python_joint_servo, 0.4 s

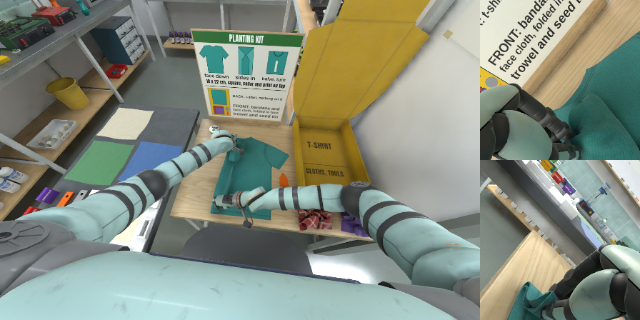R joints 48 18 -95 85 24 -11 30, 275 124 815, 3 33 -94, 9 94 33, 0, tips 11 32 106, 18 42 105, 4 42 106. L joints 39 16 -43 62 25 -57 60, 571 101 837, 7 -1 -100, -99 9 -7, 0, tips 13 -30 105, 18 -42 105, 3 -40 104. Torso joints 371. Base. Head 7 55. Camera 76 9 1489, 54 7 -84, 12 -99 0
right.servo_j([0.833, 0.317, -1.661, 1.482, 0.427, -0.190, 0.530])
right.gripper.move(0.000)
right.move_thumb(0.011, 0.032, 0.106)
right.move_index(0.018, 0.042, 0.105)
right.move_middle(0.004, 0.042, 0.106)
left.servo_j([0.679, 0.280, -0.752, 1.090, 0.434, -0.995, 1.047])
left.gripper.move(0.000)
left.move_thumb(0.013, -0.030, 0.105)
left.move_index(0.018, -0.042, 0.105)
left.move_middle(0.003, -0.040, 0.104)
torso.move(0.371)
base.move(0.000, 0.000, 0.000)
head.move(0.116, 0.968)

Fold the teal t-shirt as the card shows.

right.servo_j([0.830, 0.320, -1.665, 1.470, 0.415, -0.158, 0.518])
right.move_thumb(0.014, 0.047, 0.101)
right.move_index(0.017, 0.033, 0.102)
right.move_middle(0.004, 0.037, 0.103)
left.servo_j([0.680, 0.272, -0.756, 1.074, 0.424, -0.981, 1.047])
left.move_thumb(0.018, -0.066, 0.085)
left.move_index(0.015, -0.019, 0.092)
left.move_middle(0.005, -0.030, 0.098)
